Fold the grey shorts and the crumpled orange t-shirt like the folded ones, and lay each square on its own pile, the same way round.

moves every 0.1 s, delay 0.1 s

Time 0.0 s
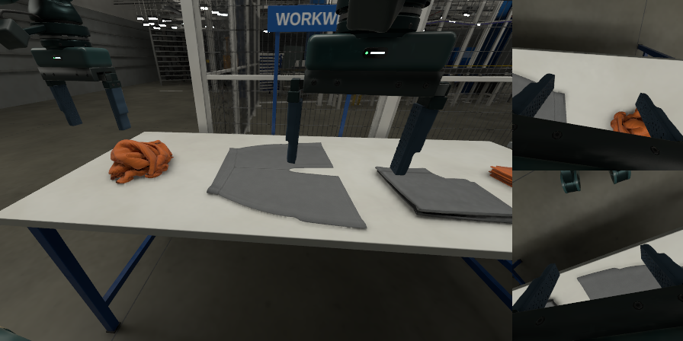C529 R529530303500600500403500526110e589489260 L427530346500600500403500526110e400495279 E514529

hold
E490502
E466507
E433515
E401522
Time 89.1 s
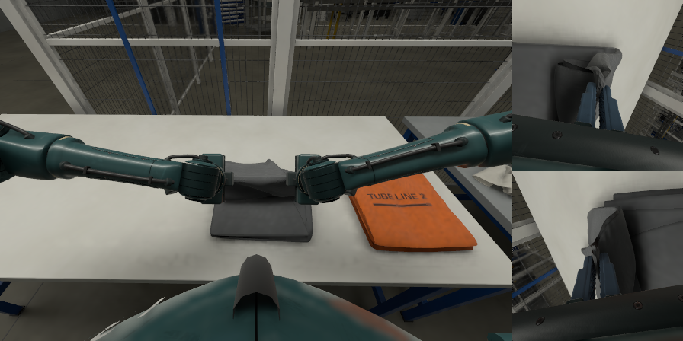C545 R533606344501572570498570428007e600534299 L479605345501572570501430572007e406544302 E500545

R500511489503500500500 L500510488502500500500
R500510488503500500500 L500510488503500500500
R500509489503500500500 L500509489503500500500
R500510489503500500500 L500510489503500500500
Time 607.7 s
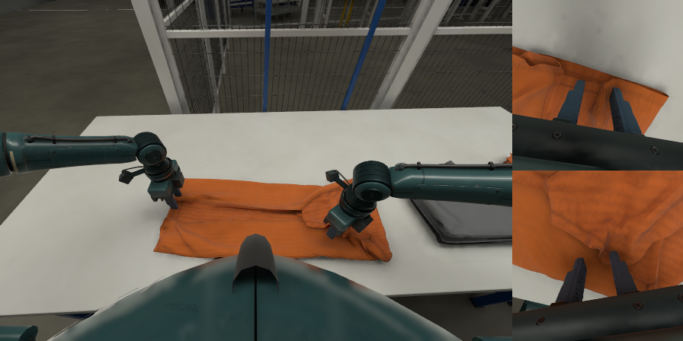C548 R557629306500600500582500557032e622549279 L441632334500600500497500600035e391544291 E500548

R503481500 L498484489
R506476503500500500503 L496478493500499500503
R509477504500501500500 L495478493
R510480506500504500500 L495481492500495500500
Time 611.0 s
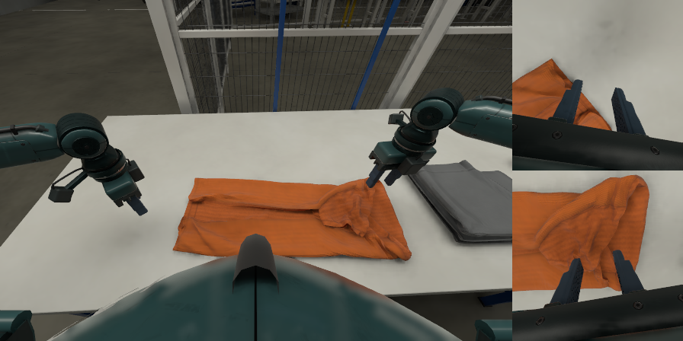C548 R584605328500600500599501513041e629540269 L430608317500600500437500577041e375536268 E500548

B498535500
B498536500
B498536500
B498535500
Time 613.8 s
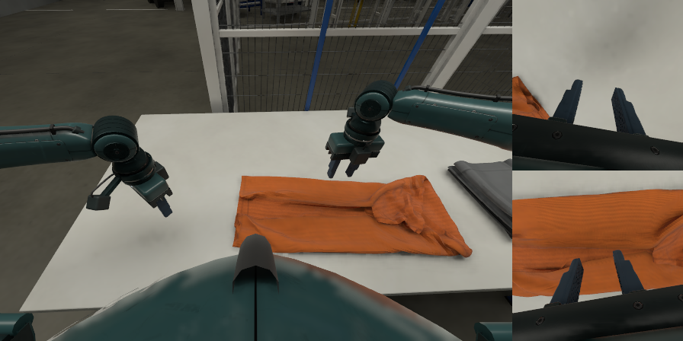C548 R561606336500600500600500509041e616541287 L444609315500600500422499562041e381536279 E500548

R471501510 L519501497500492500500
R469502510500502500500 L520501497500492500500e512498515
R468502510500502500500 L519501498500492500500e513498515
R467502509500502500500 L520501498500491500500e513500515
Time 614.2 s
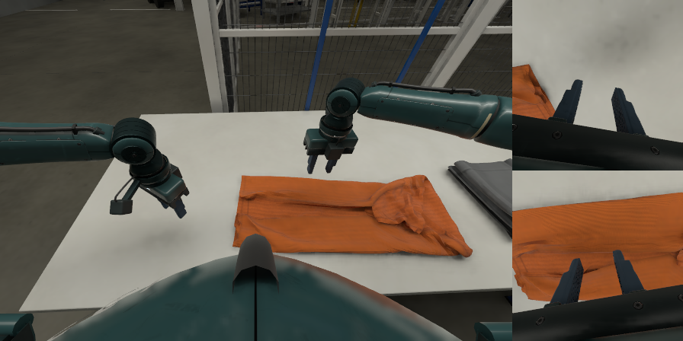C548 R546606341500600499600500506041e607541296 L454609314500600500414500551041e386536285 E500548

R466503509 L521502497500491500500e515500516
R466504510501501500500 L521503496500491500500
R465504510501502500500 L521503496500491500500
R464504510 L521503496500491499500
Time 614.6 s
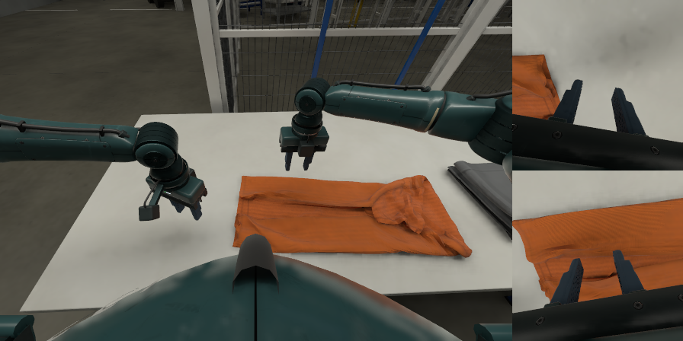C548 R533608345500600500600500504041e594543303 L462610312500600500408499540041e392536292 E500548

R465505510500501500500 L521503496500491499500
R465506510e466501510 L521504495500491500500
R467506509500501501500 L520505495500492500500
R469506508 L519505496500492500500
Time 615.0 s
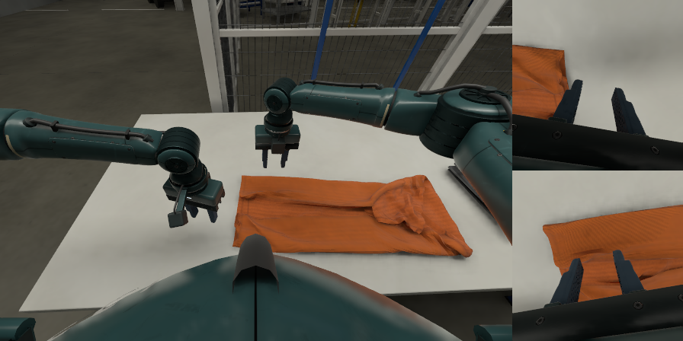C548 R515610351500600500600500501041e579543309 L472611310500600500403500525041e400538298 E500548

R471507507501501500500 L517505497500492500500e516501511
R473508506501501500500 L516506497500493500500
R478508505500501500500 L515506498500494500500
R481509504500501500500 L515507498500494499500
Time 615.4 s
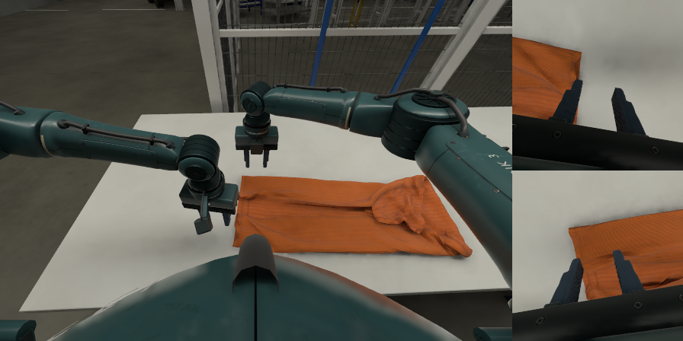C548 R503613354500600500600500500041e565546311 L480614308499600500401499514041e407539303 E500548

R483509502 L513507498500494499500
R485509501 L512507499500494500500
R488511501500501500500 L511509500
R491515501 L510512500
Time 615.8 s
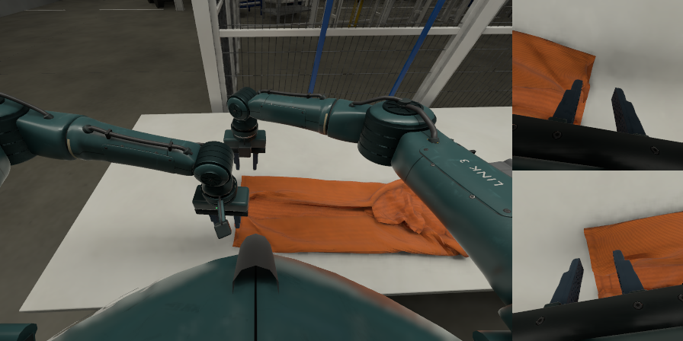C548 R497617355500600500600500499041e556549311 L485617308500600500400500506041e413542305 E500548

R492518500 L509515500
R493518500 L508515500
R496511500 L505510500
R499503500
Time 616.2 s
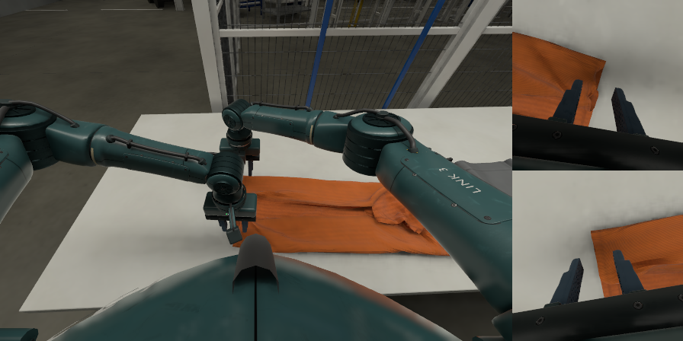C548 R493625355500600500600500498041e550553310 L490623308500600500400500505041e418547307 E500548

hold
hold
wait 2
R500500501
hold
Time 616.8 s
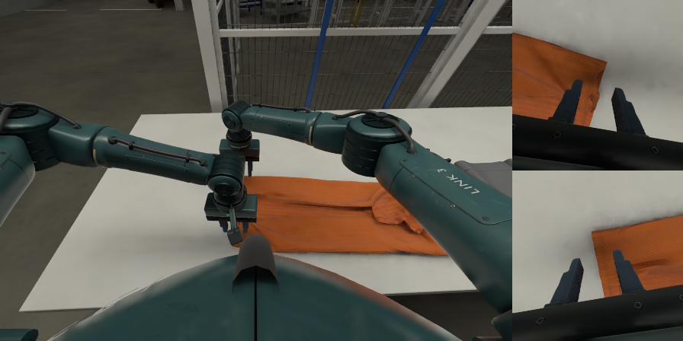C548 R492625355500600500600500498041e550554310 L490624308500600500400500505041e418547307 E500548

hold
hold
R502504500 L501503500
R503507500500501500500 L502507500
R504510500 L502510500
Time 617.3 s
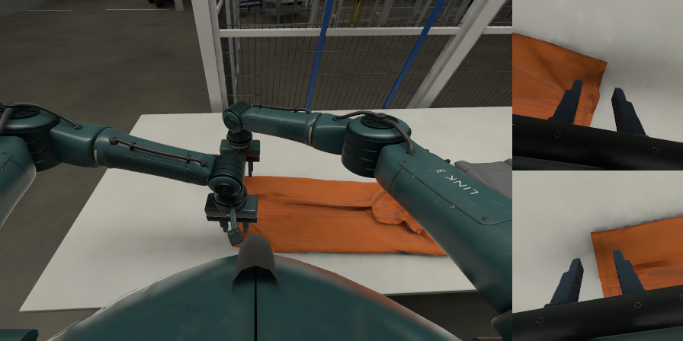C548 R493626355500600500600500498041e550554310 L490625308500600500400500505041e418547307 E500548

R504511500500501500500 L502511500
R503513499500502500500 L502513500
R502513499 L501513500e504503501
R501513500500501500500 L500512500e503505500
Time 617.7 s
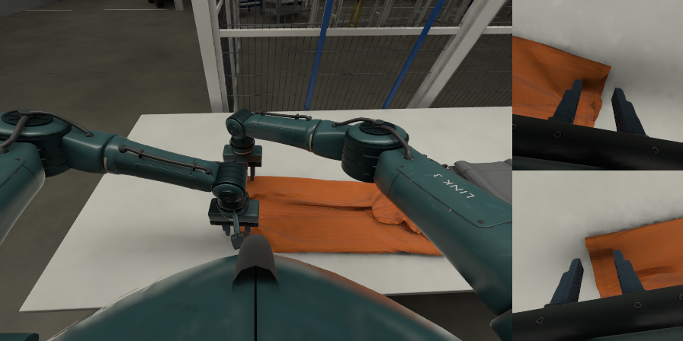C548 R494631355500600500600500496041e551557309 L491630308500600500400500505041e420551307 E500548

R500511500 L500511501e503505500
R500510500 L500511500e503505500
R500508500 L500509500e500506499
R500505500 L500505500e500505499
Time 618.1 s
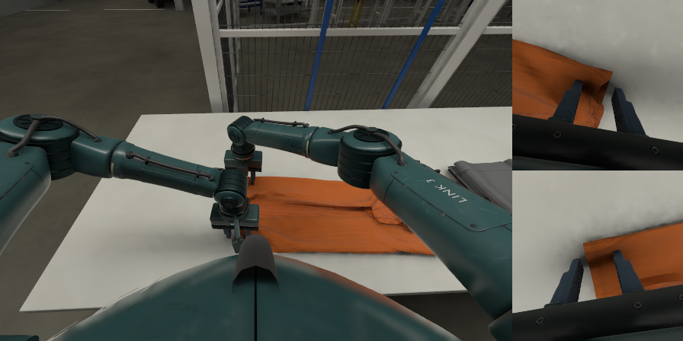C548 R495636355500600500600500495041e549560308 L491635308500600500400500505041e421552307 E500548

Le500501500
hold
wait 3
R501502500500500501494 L500502500500500500494
R501502500500500501487 L501502500500500500487
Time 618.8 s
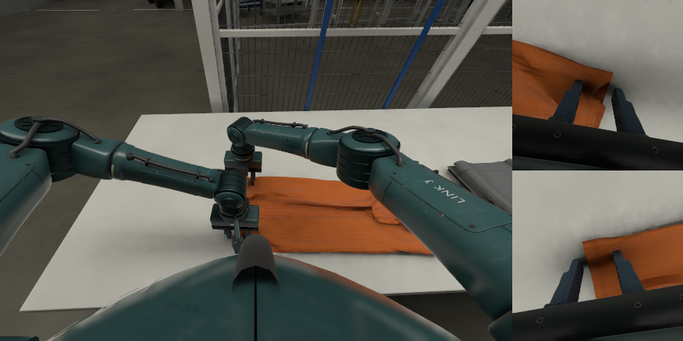C548 R495637355501600500600499495041e549560308 L491635308500600500400500505041e421553307 E500548

R501502501
R500502500500500500490 L499503500500500501493
R501502500500500500490 L500503500
R501502500500500501490 L500502500500500501490
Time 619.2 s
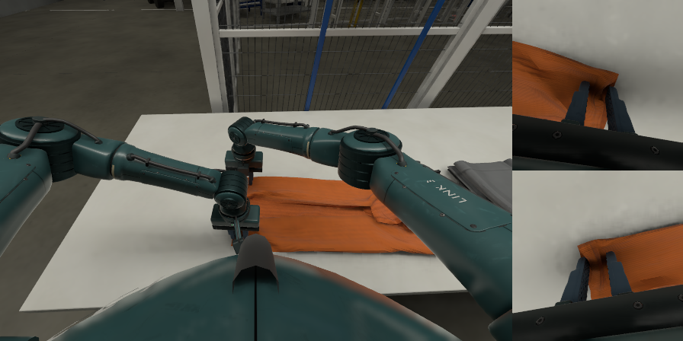C548 R495637355501600500600499495020e550560308 L492635308501600500400501505021e421553307 E500548

L500502500499500501490
R500502500500500500496 L499503500499500501494
L499503500
R501503500 L500503500
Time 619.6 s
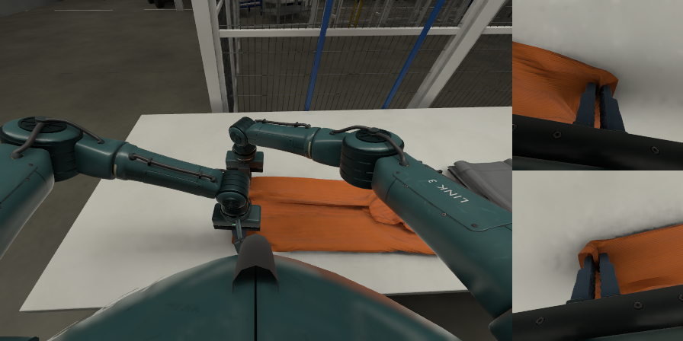C548 R496637355500600501600500495007e550560308 L492635308501600500400501506006e422553308 E500548

hold
L500503500
R501503500
hold
hold
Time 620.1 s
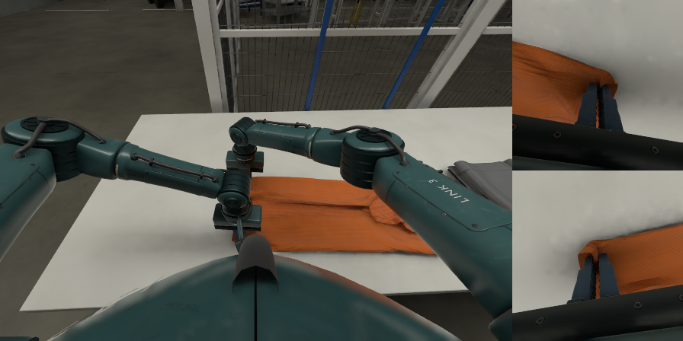C548 R496637355500600501600500495006e551560308 L492635308500600500400500506005e422554308 E500548

hold
R503498500 L502498500
R506493499 L504493499
R507489499e511490504 L505489499
R506487499500500501495 L506487500501500500495
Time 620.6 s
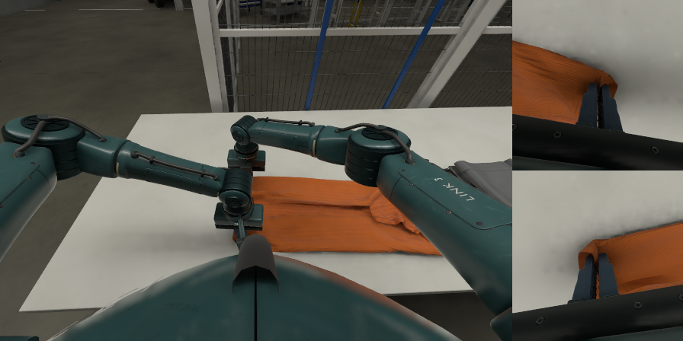C548 R497635354500600500600500495005e553559308 L493633308500600500400500505004e423553308 E500548

R507487500 L507487500
R507487500499500500500 L508487499
R509486499 L509485499
R510484499 L509484500
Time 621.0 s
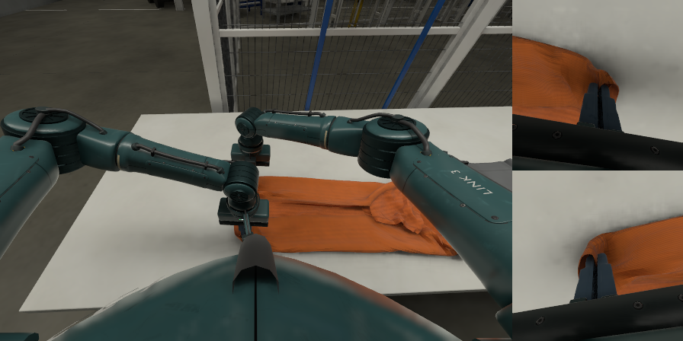C548 R500629354500600500600500495002e558555310 L497627307500600500400500505003e425550309 E500548

R511483500 L511484499
R511483499 L512484499e511489504
R512483499 L512483500
R513483499 L513483499
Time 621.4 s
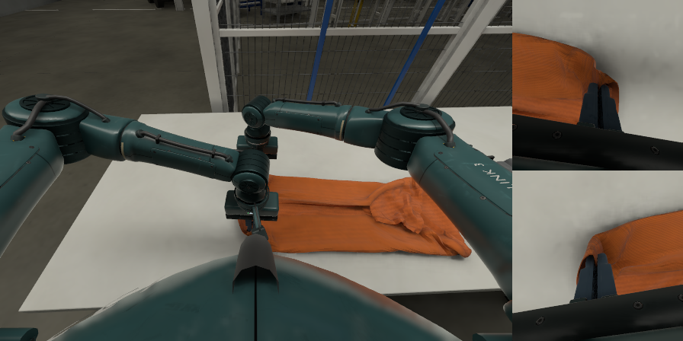C548 R505622354500600500600500495002e564551310 L501621307500600501400500506003e429546310 E500548

R513482499 L513483499
R513483499e515487499 L514483499
R514484499 L514483499
R514484499 L514484499
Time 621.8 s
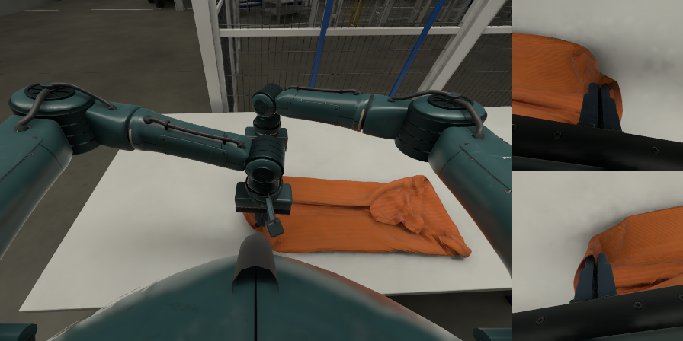C548 R511613353500600500600500495002e571547310 L508612307500600500400500506003e434543311 E500548

R513486499 L514486499
R513486499 L513487499
R513488499 L512487500
R512489499 L512488499
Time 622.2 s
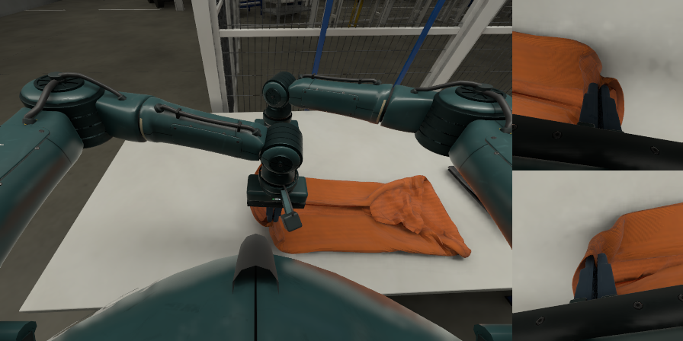C548 R516608353500600500600500495002e577543309 L513606306500600500400500505003e439540312 E500548

R511489499 L512490499
R510490499 L511491499
R510491499 L510491500
R509492499 L509492500
